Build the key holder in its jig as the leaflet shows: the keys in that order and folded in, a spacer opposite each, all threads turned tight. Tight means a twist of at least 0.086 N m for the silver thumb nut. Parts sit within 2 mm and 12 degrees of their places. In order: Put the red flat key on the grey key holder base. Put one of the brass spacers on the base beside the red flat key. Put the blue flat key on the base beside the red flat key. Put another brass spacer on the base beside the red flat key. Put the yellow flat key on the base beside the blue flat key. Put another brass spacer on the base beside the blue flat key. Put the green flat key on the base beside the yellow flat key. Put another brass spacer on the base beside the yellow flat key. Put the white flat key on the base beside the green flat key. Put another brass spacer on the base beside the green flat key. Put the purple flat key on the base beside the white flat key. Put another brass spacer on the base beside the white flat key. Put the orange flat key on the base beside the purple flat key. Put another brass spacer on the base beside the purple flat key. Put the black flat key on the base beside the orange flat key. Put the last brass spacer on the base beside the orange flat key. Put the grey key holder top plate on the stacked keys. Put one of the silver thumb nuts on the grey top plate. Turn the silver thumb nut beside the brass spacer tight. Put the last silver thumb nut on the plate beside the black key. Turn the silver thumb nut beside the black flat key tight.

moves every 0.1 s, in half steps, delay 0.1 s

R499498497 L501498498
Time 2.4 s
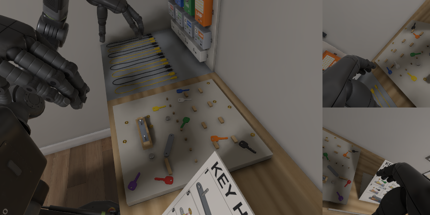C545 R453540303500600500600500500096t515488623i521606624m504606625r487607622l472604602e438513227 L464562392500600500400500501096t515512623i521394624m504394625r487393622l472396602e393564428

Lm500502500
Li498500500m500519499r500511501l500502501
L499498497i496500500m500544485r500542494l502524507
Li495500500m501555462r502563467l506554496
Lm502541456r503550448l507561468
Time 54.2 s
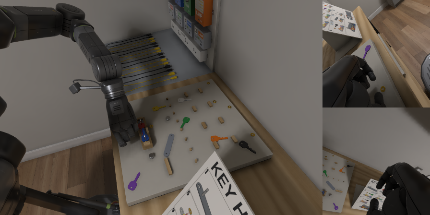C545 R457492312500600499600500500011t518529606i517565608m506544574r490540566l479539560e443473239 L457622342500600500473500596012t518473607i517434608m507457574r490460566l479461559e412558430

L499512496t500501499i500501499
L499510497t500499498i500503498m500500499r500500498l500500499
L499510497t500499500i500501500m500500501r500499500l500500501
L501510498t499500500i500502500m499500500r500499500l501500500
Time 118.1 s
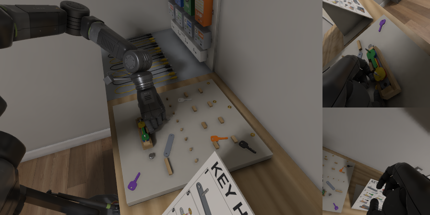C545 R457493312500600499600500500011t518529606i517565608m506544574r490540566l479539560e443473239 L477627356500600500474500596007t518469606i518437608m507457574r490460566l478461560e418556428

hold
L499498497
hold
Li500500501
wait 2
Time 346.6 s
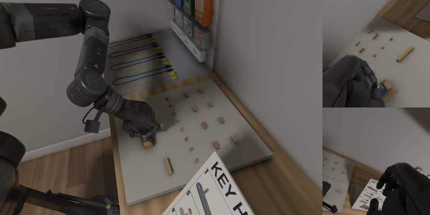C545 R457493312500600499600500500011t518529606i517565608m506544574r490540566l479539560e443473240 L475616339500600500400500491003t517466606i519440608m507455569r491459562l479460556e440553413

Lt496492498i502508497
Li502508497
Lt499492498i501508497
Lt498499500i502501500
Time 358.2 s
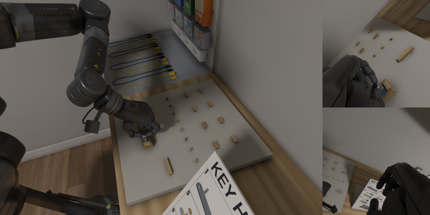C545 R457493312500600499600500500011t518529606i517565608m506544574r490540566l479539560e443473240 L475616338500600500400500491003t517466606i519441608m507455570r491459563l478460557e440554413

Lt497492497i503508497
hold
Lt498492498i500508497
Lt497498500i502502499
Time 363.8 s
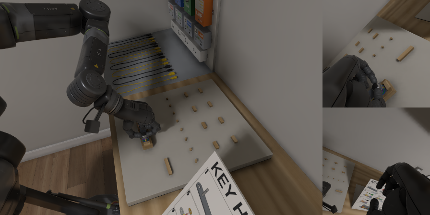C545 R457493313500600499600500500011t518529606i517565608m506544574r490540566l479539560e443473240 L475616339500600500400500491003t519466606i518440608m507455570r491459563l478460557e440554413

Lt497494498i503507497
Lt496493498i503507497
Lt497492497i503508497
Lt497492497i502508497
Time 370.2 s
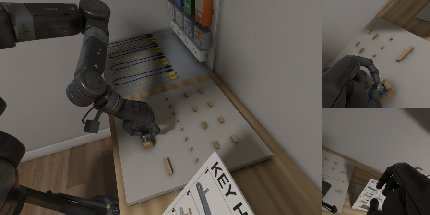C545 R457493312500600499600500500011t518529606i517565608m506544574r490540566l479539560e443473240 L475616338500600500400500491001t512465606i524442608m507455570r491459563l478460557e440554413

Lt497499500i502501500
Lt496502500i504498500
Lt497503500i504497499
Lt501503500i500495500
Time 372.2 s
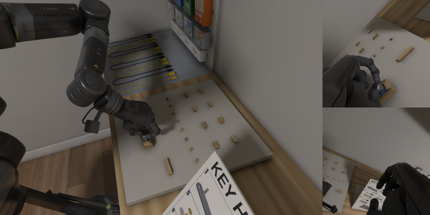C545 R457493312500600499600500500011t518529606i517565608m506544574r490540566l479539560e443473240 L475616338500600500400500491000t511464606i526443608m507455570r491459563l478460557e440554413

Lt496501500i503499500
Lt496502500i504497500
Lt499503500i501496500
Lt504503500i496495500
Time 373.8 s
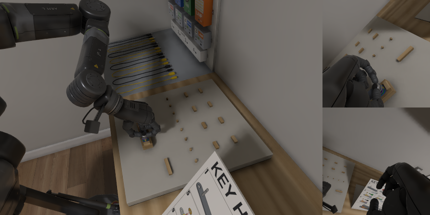C545 R457493312500600499600500500011t518529606i517565608m506544574r490540566l479539560e443473240 L475616338500600500400500491002t515466606i521441608m507455570r491459563l478460557e440554413

Li502508497
Lt498492497
Lt499492497
Lt497500500i502500500
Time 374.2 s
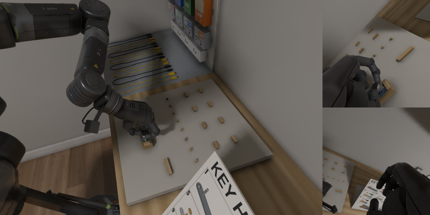C545 R457493312500600499600500500011t518529606i517565608m506544574r490540566l479539560e443473240 L475616338500600500400500491000t510464606i526444608m507455570r491459563l478460557e440554413

Lt496502500i503497500
Lt498503500i503496500
Lt502503500i499495500
Lt508503500i494495500
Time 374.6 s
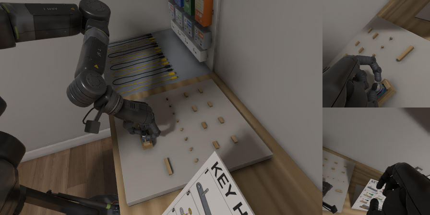C545 R457493313500600499600500500011t518529606i517565608m506544574r490540566l479539560e443473240 L475617339500600500400500491003t508466606i528440608m507455570r491459563l478460557e440554413

Lt511503500i490496500
Lt509502500i492499500
Lt505499499i496503499
Lt501495499i499507498
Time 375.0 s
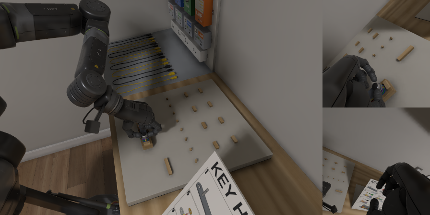C545 R457492312500600499600500500011t518529606i517565608m506544574r490540566l479539560e443473239 L475616339500600500400500491007t518469606i519437608m507455570r491459563l478460557e440554413

Lt500492498i501509498
Lt498494499i501507498
hold
Lt498494498i502507497
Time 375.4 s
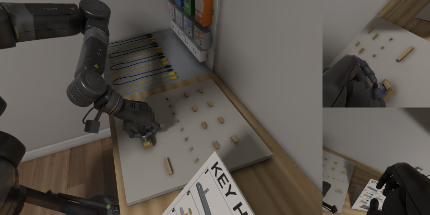C545 R457492313500600499600500500011t518529606i517565608m506544574r490540566l479539560e443473240 L475616338500600500400500491003t518466606i518440608m507455570r491459563l478460557e440554413

Lt497494498
Lt496493497i503507497
Li503508497
Lt497492497i503508497
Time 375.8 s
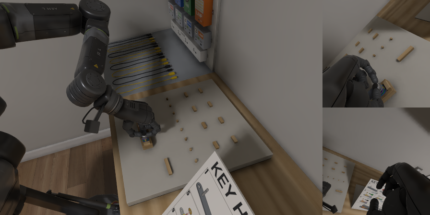C545 R457493312500600499600500500011t518529606i517565608m506544574r490540566l479539560e443473240 L475616338500600500400500491003t515466606i521440609m507455570r491459563l478460557e440554413

Lt498492497
Lt499492497i500508496
Lt497499500i502501500
Lt496502500i504499499
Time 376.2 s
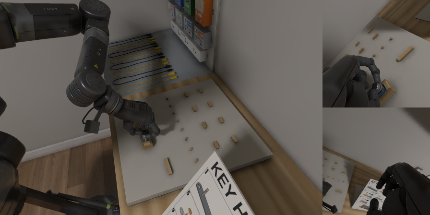C545 R457493312500600499600500500011t518529606i517565608m506544574r490540566l479539560e443473240 L475616338500600500400500491000t510463606i526443608m507455570r491459563l478460557e440554413

Lt496503500i503497500
Lt500503500i501496500
Lt505503500i495495500
Lt510503500i491495500
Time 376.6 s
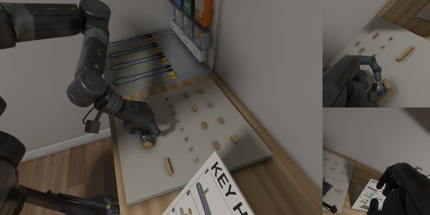C545 R457493313500600499600500500011t518529606i517565608m506544574r490540566l479539560e443473240 L475617339500600500400500491004t509467606i527439608m507455570r491459563l478460557e440554413

Lt510503500i490497500
Lt507500500i494501500
Lt503497499i498505499
Lt501493498i501509498
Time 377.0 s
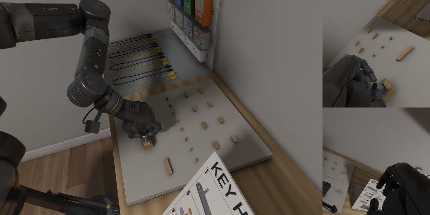C545 R457493312500600499600500500011t518529606i517565608m506544574r490540566l479539560e443473240 L475616339500600500400500491006t519468606i518438608m507455570r491459563l478460557e440554413

Lt499493498i502509497
Li501507498
Lt498494498
Lt497494498i502507497
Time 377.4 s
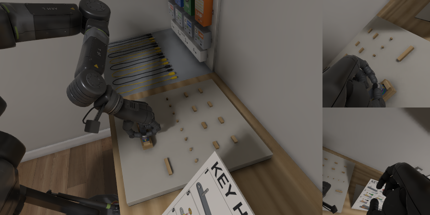C545 R457493313500600499600500500011t518529606i517565608m506544574r490540566l479539560e443473240 L475616339500600500400500491003t519466606i518440608m507455570r491459563l478460557e440554413

Lt496493498i503507497
Lt496493497i504508496
Lt497492497
Lt498492497i502508496
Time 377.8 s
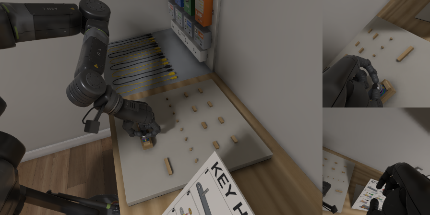C545 R457493312500600499600500500011t518529606i517565608m506544574r490540566l479539560e443473240 L475616338500600500400500491001t513465606i523441608m507455570r491459563l478460557e440554413

Lt499492498i500508497
Lt497498500i502502500
Lt496500500i502499500
Lt496502500i504497500
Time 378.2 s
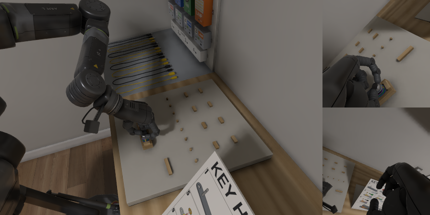C545 R457492312500600499600500500011t518529606i517565608m506544574r490540566l479539560e443473240 L475616338500600500400500491000t509464606i526443608m507455570r491459563l478460557e440554413

Lt499503500i502496500
Lt504503500i498496500
Lt509503500i492496500
Lt511503500i490497500
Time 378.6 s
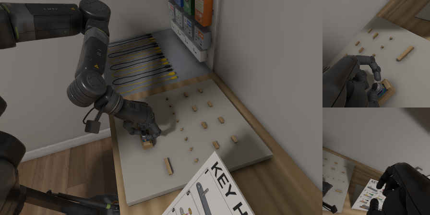C545 R457493313500600499600500500011t518529606i517565608m506544574r490540566l479539560e443473240 L475617339500600500400500491005t511467606i525438608m507455570r491459563l478460557e440554413

Lt508501499
Lt504498499i497503499
Lt501494498i500507498
Lt500492498i501509497
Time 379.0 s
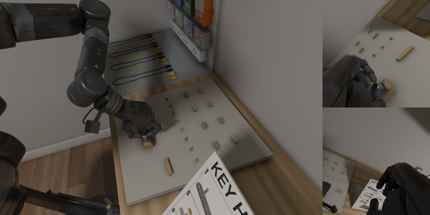C545 R457493313500600499600500500011t518529606i517565608m506544574r490540566l479539560e443473240 L475616339500600500400500491006t519467605i518438608m507455570r491459563l478460557e440554413

Lt499494499i501507498
Lt498494498i501507498
Lt498494498i502507497
Lt497493497i503507497
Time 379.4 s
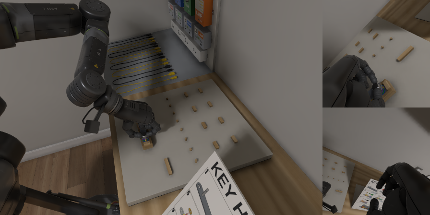C545 R457492312500600499600500500011t518529606i517565608m506544574r490540566l479539560e443473240 L475616338500600500400500491003t517466606i519440608m507455570r491459563l478460557e440554413

Lt497493497i503507497
Lt497492497i503507497
Lt498492498i502508497
Lt498492498
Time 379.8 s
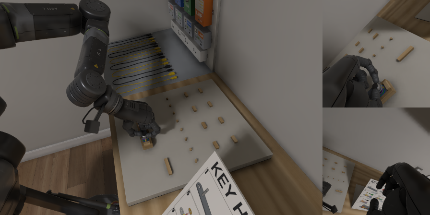C545 R457493312500600499600500500011t518529606i517565608m506544574r490540566l479539560e443473240 L475616338500600500400500491001t513465606i523442608m507455570r491459563l478460557e440554413

hold
Lt497500500i502500500
Lt496502500i504498500
Li503497500
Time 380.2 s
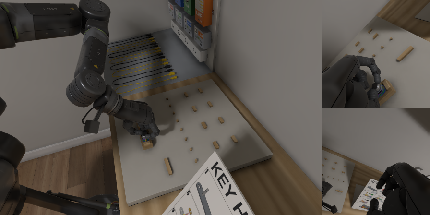C545 R457492312500600499600500500011t518529606i517565608m506544574r490540566l479539560e443473240 L475616338500600500400500491000t509464606i526443608m507455570r491459563l478460557e440554413

Lt501503500i500495500
Lt507503499i494495499
Lt510503500i490496500
Lt510502500i491498500
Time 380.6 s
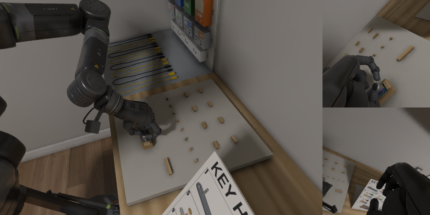C545 R457493313500600499600500500011t518529606i517565608m506544574r490540566l479539560e443473240 L475617339500600500400500491006t512467606i525437608m507455570r491459563l478460557e440554413

Lt506500500i495502500
Lt502496499i499506499
Lt500493498i501509498
Lt498493498i501508498
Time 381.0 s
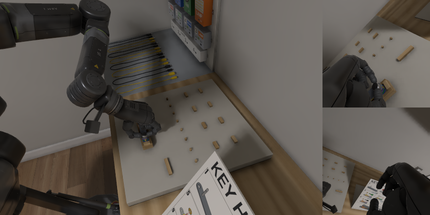C545 R457493313500600499600500500011t518529606i517565608m506544574r490540566l479539560e443473240 L475616339500600500400500491004t519467606i518440608m507455570r491459563l478460557e440554413

hold
Li502506497
Lt498494497
Lt497493497i503507496
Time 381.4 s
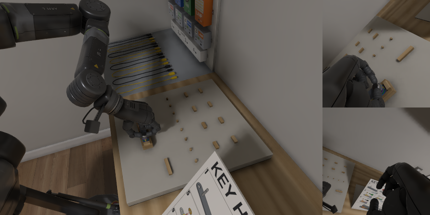C545 R457493312500600499600500500011t518529606i517565608m506544574r490540566l479539560e443473240 L475616338500600500400500491003t518466606i519440609m507455570r491459563l478460557e440554413

Lt496493497i503508496
Lt496492498i503508497
hold
Lt498492498i500508497
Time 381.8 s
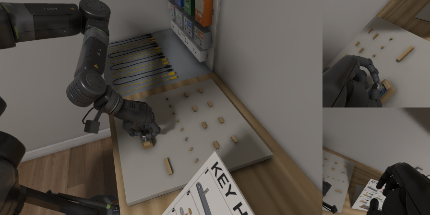C545 R457493312500600499600500500011t518529606i517565608m506544574r490540566l479539560e443473240 L475616338500600500400500491001t512465606i524442608m507455570r491459563l478460557e440554413

Lt497499499i502502499
Lt496502499i503499499
Lt496503500i504497500
Lt499503500i501496500
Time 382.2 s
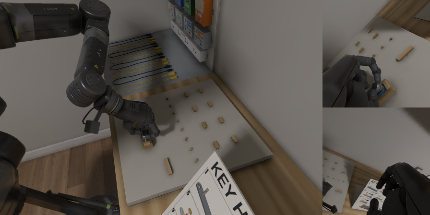C545 R457493312500600499600500500011t518529606i517565608m506544574r490540566l479539560e443473240 L475616339500600500400500491001t508465605i527443608m507455570r491459563l478460557e440554413

Lt505503500i497495500
Lt510503500i492496500
Lt511502500i490497500
L499498497t507500500i493500500
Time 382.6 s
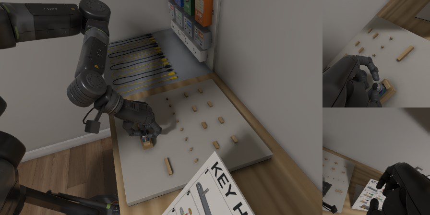C545 R457493312500600499600500500011t518529606i517565608m506544574r490540566l479539560e443473239 L475616339500600500400500491007t516468606i521437608m507455570r491459563l478460557e440554413

Lt503497499i497504499
Lt501494498i501508498
Lt500493498i501509498
Lt498494499i501507498
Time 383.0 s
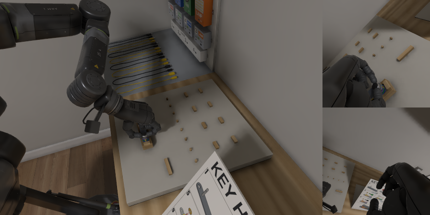C545 R457493313500600499600500500011t518529606i517565608m506544574r490540566l479539560e443473240 L475616339500600500400500491004t519467606i518440608m507455570r491459563l478460557e440554413

Lt498494498
Lt497494498i502507497
Lt497493497i503507496
Lt497493497i504508496
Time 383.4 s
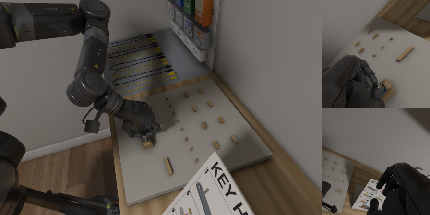C545 R457493312500600499600500500011t518529606i517565608m506544574r490540566l479539560e443473240 L475616338500600500400500491003t517466606i519440609m507455570r491459563l478460557e440554413

Lt497492497i503508497
Lt497492497i502508497
Li500508497
Lt500492498
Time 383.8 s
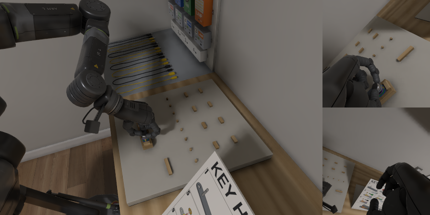C545 R457493312500600499600500500011t518529606i517565608m506544574r490540566l479539560e443473240 L475616338500600500400500491001t511465606i525443608m507455570r491459563l478460557e440554413

Lt497500500i502500500
Lt496502500i504497500
hold
Lt502503500i499495500
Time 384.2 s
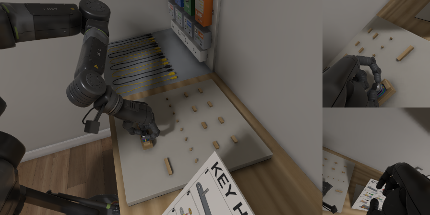C545 R457493312500600499600500500011t518529606i517565608m506544574r490540566l479539560e443473240 L475617339500600500400500491001t508465606i528442608m507455570r491459563l478460557e440554413

Lt507503500i493495500
Lt511503500i490496500
Lt509501499i492499499
Lt505498499i496503499
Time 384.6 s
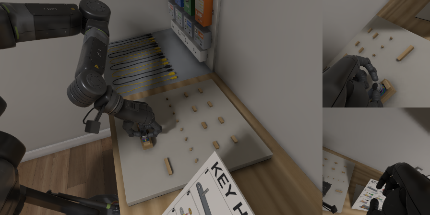C545 R457493312500600499600500500011t518529606i517565608m506544574r490540566l479539560e443473240 L475617339500600500400500491008t516469606i520436608m507455570r491459563l478460557e440554413

Lt502495499i500507499
Lt500493498i501509498
Lt499494499
Lt498494498i501507497
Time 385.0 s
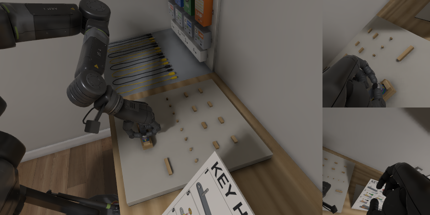C545 R457493313500600499600500500011t518529606i517565608m506544574r490540566l479539560e443473240 L475616339500600500400500491004t519467606i518440608m507455570r491459563l478460557e440554413

hold
Lt497494498i502507497
Lt497493497i503507497
Lt497492497i504507497
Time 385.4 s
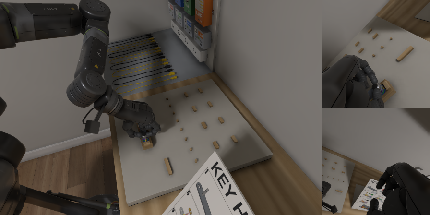C545 R457493312500600500600500500011t518529606i517565608m506544574r490540566l479539560e443473240 L475616338500600500400500491003t516466606i520441608m507455570r491459563l478460557e440554413

Lt497492497i503508497
hold
Lt499492497i500508497
Lt497499500i502501500
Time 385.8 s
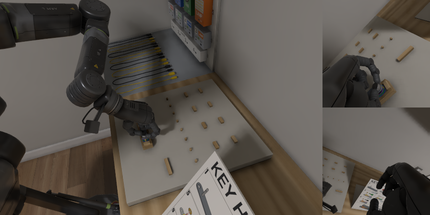C545 R457492312500600499600500500011t518529606i517565608m506544574r490540566l479539560e443473240 L475616338500600500400500491001t511465606i525443608m507455570r491459563l478460557e440554413

Lt496501500i504498500
Lt496502500i503496500
Lt500503500i501495500
Lt506503500i495495500
